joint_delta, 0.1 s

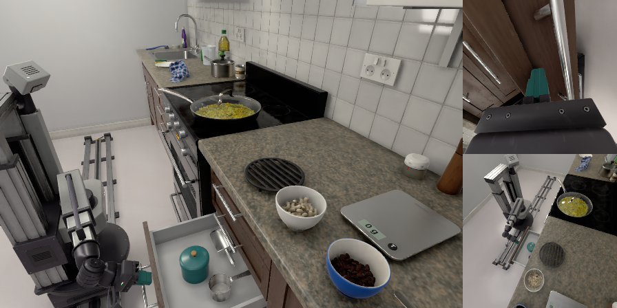R joints 81 59 59 56 -78 -166, 286 -526 74, 84 -8 -54, -53 15 -84, 0. Torso joints 176. Base. Camera 313 -1168 905, 35 79 -50, 91 -41 0

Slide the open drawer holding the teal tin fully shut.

R470503503496525499501 B500500500
